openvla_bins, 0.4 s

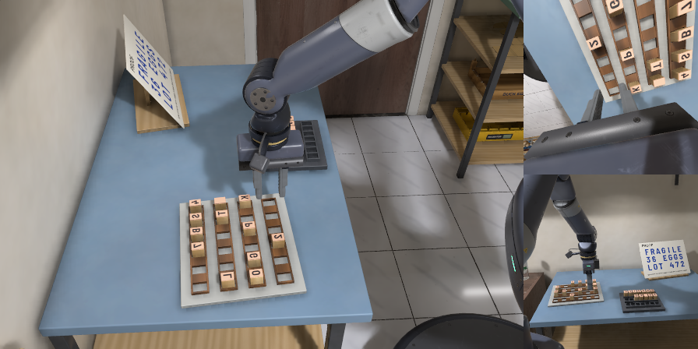R 16 29 905, 2 74 67, -100 8 -6, 32. Camera 698, -1 -75 -67

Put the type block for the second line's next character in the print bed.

111 177 80 128 123 125 74
